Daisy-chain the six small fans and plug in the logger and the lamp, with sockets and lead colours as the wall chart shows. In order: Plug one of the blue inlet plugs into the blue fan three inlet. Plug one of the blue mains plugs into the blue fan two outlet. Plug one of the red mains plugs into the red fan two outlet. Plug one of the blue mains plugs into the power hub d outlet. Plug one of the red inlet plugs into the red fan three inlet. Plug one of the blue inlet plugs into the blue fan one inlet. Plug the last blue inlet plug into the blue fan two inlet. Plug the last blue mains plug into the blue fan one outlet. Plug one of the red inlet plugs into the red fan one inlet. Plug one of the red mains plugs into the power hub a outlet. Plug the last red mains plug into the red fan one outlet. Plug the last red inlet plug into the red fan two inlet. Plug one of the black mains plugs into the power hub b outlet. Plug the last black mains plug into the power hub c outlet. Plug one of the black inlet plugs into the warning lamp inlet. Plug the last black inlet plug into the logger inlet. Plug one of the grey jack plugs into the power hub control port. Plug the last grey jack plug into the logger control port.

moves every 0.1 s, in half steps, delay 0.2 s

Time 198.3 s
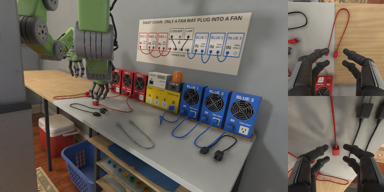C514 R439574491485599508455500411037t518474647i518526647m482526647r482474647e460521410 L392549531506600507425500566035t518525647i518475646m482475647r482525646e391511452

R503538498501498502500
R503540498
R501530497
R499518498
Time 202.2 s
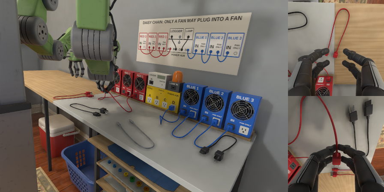C514 R454560490490598516418500443000t518498646i518508646m482518646r482484645e465521406 L392549530506600507425500566035t518525647i518475646m482475647r482525646e391511452

R584500500502570499500
R584506500502570499500
R584514503500568500500
R585522505500568500500
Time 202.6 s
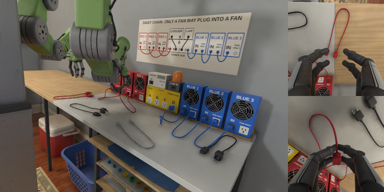C514 R471558491497598519401500489000t518499646i518508646m482518646r482485645e469523405 L392549531506600507425500566035t518525647i518475646m482475647r482525646e391511452

R584534508502568499500
R581548507501566497500
R573558512501558497500t500528481
R562560518502550499500
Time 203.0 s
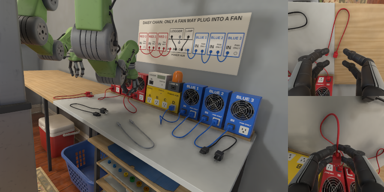C514 R489564492507598518407499537000t518499646i518508646m482518646r482485645e473524408 L392549531506600507425500566035t518525647i518475646m482475647r482525646e391511452

R552548525502536499500
R542530526502520499500
R529516525502508499500
R519508519
